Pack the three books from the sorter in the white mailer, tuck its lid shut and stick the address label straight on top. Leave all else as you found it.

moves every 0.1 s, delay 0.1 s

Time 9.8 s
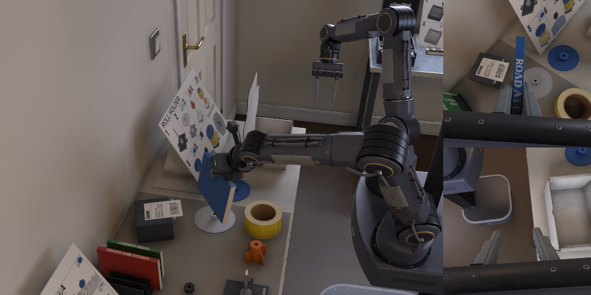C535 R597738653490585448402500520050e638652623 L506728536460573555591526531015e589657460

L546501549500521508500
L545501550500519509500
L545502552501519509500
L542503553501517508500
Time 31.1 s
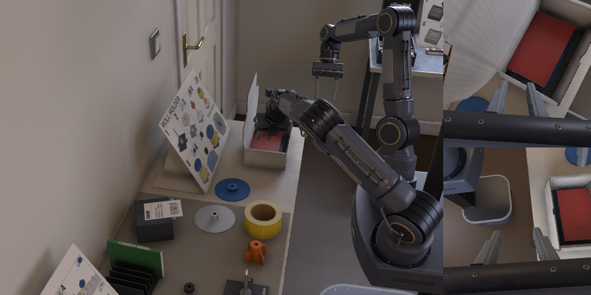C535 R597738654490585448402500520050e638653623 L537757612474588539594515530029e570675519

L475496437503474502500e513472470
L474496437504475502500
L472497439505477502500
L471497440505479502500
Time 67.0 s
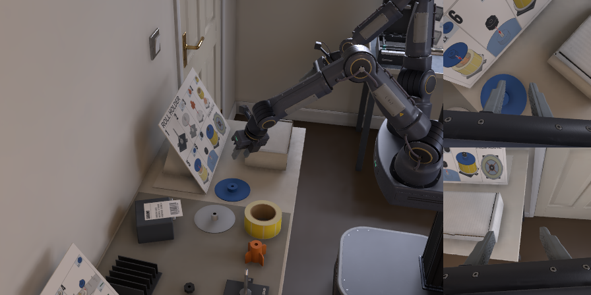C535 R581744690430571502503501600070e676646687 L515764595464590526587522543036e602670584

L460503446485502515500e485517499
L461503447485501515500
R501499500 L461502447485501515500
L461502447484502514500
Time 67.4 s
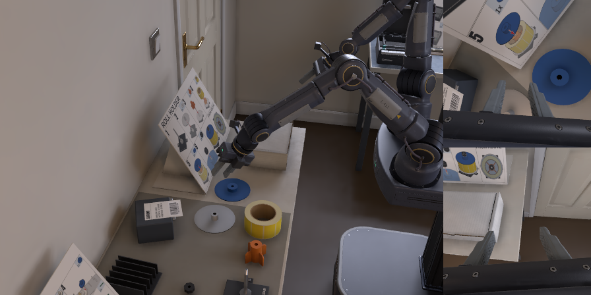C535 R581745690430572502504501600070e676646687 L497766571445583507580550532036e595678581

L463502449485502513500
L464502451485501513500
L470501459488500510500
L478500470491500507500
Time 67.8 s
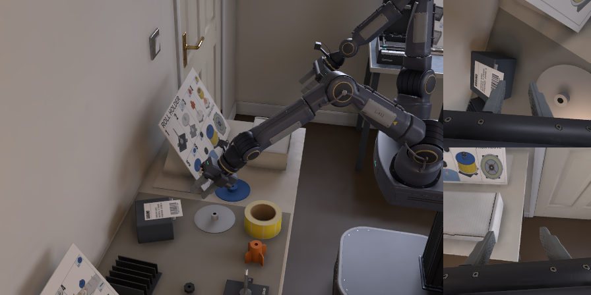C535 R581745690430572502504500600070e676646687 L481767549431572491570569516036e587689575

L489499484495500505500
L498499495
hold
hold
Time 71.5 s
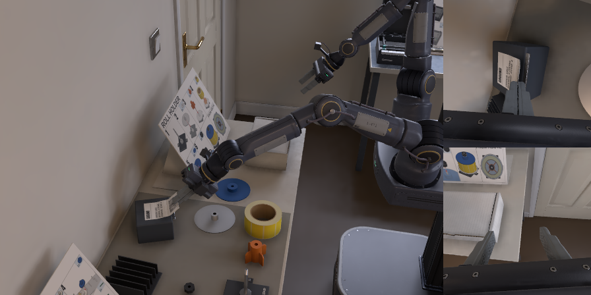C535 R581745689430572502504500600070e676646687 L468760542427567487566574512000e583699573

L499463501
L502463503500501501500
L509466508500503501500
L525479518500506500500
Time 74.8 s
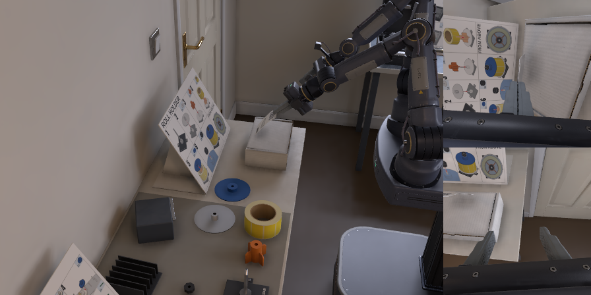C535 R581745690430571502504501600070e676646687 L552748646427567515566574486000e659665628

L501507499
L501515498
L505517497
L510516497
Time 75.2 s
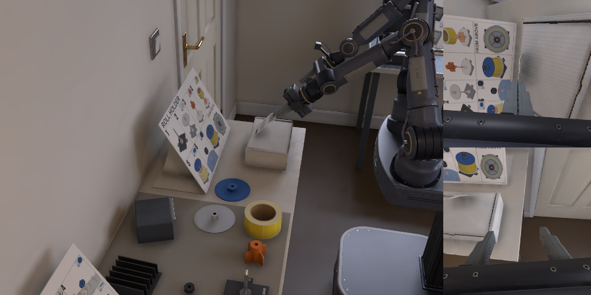C535 R581745690430572502504501600070e676646687 L552753645427567515566574486000e654664626

L512515497
L511516496
L509517497
L507518498
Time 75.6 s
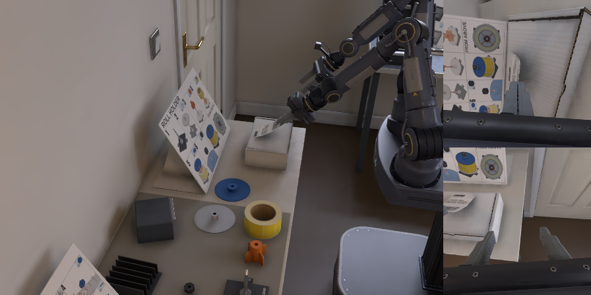C535 R581745690430571502504501600070e676646687 L556760644427567515566574486000e647661621

R501499499 L505518499
L504516499
L502510499
L501503499501500500518
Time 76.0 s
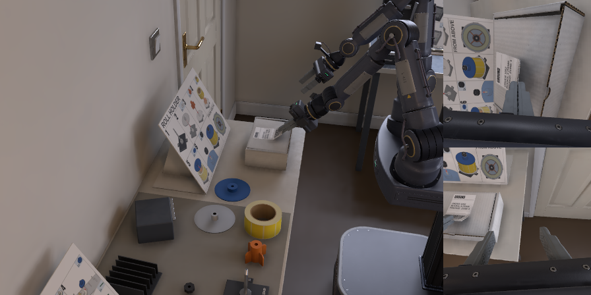C535 R581744690430571502504501600070e676646687 L558767644427567515565574486000e640662619

L501502499
L501502499500500499500
hold
hold
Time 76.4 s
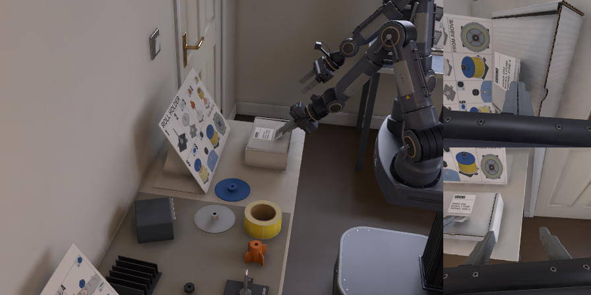C535 R581744689430572502504501600070e676646687 L558767644427566515565575487004e640662619

hold
hold
hold
L512496496e511496501
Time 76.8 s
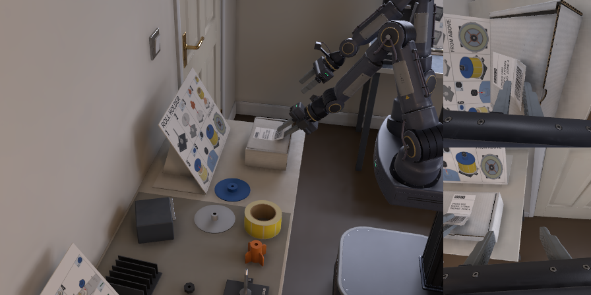C535 R581745690430572502504501600070e676646687 L558768644427567515566574487018e640662619

L523492494501499500500e520491497
L522484496507495498500
L511478498514490494500
L494478500521484490500
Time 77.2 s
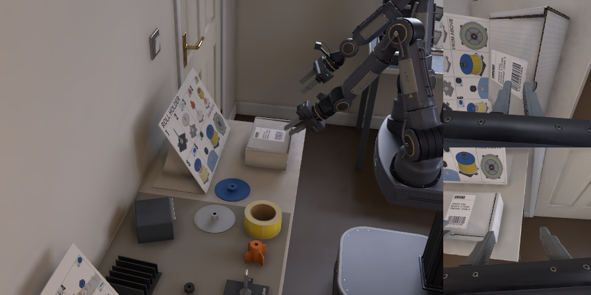C535 R581745690430571502504501600070e676646687 L565763643428568516568573496018e647657614

L479484503526480487500
L466494506528476485500
L458500508531474484500
L458502510530474484500
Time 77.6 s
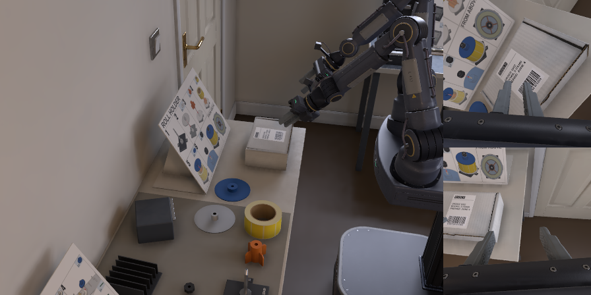C535 R581745689430572502504501600070e676646687 L554758645436574522574551544018e644660619

L458507506529473482500
L472517505523477483500
L485526502518481486500
L495525501511489492500
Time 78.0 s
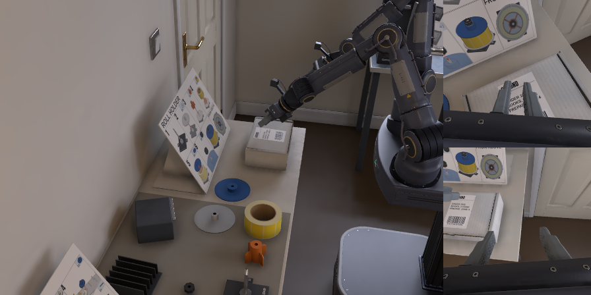C535 R581745690430572502504501600070e676646687 L539764648446579530557508582018e632671626

L499519499
L501510498
L503504498
L509497497
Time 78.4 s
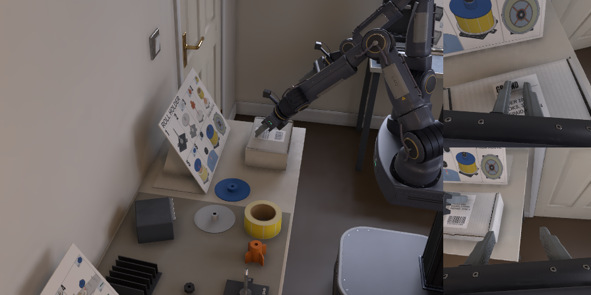C535 R581744689430571502504501600070e676646687 L538769648447578532552500586018e628672625

L516490496
L520491495
L520500495
L514508496
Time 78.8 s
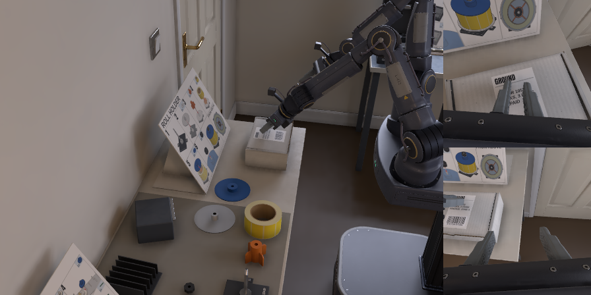C535 R581745690430571502504501600070e676646687 L545767647447579532552500585018e633667622

L507512498
L503509498
L504503498
L510496497
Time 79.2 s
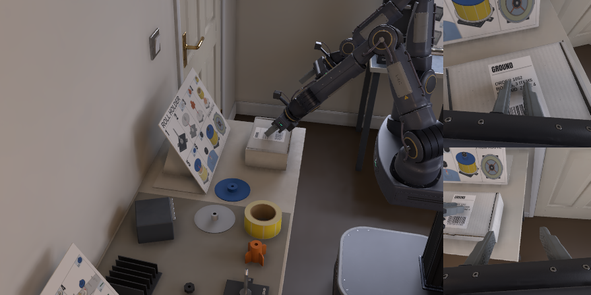C535 R581744689430571502504501600070e676646687 L547770646447578532552500585018e633667622

L516489496
L519490496
L520501495
L514509496
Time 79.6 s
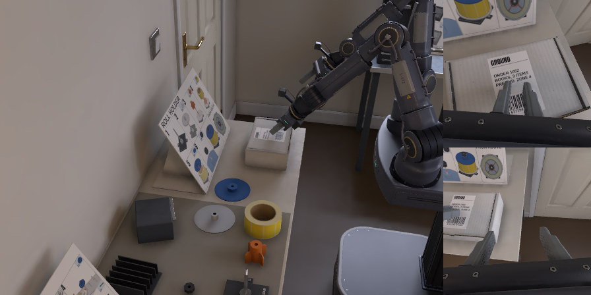C535 R581744689430571502504501600070e676646687 L554767645447579532552500585018e638663620

L507512498
L503509499
hold
hold
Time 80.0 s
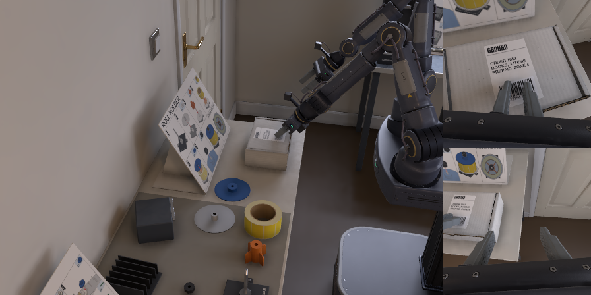C535 R581744689430571502504501600070e676646687 L556770645447578532552501585018e639665623

L503488498e500488484
L505472494500500499540e503475467
L508460484501500500540e514471462
L514459474500500500540
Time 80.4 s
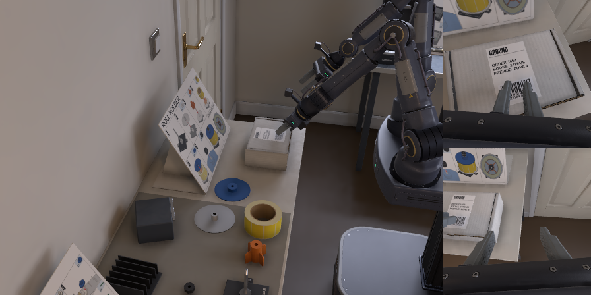C535 R581745690430572502504501600070e676646687 L557762643447579532552500585018e642657612

L518462468500500500540
L519464466500500500539
L517469468
L514476474
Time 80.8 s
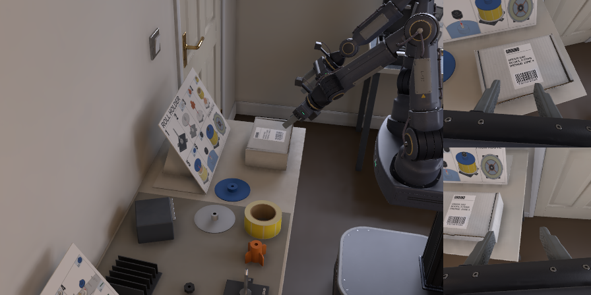C535 R581744689430571502504501600070e676646687 L565746630447579532552500585066e657649601

L508486485
L503495495
hold
hold
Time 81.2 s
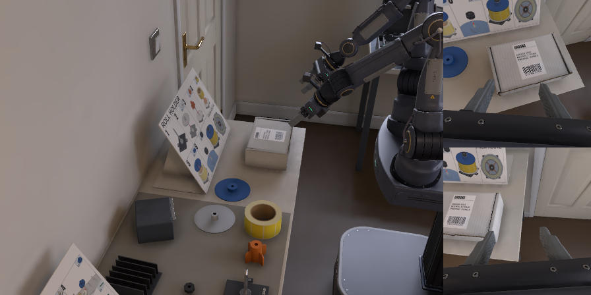C535 R581744689430572502504501600070e676646687 L568741624447579532552500585070e661648599

hold
hold
hold
hold
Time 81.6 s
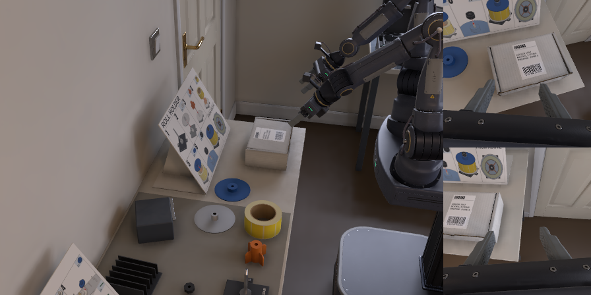C535 R581744689430572502504501600070e676646687 L568741624447579532552500585070e661648599

hold
hold
hold
hold
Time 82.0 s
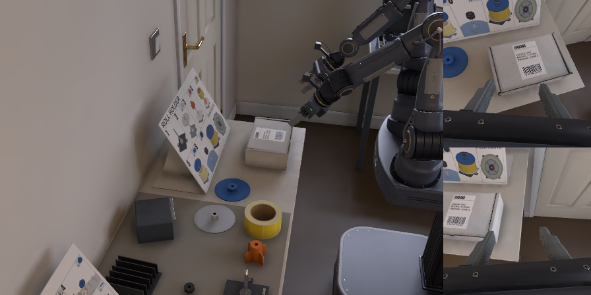C535 R581744689430572502504501600070e676646687 L568741624447579532552500585070e661648599

done
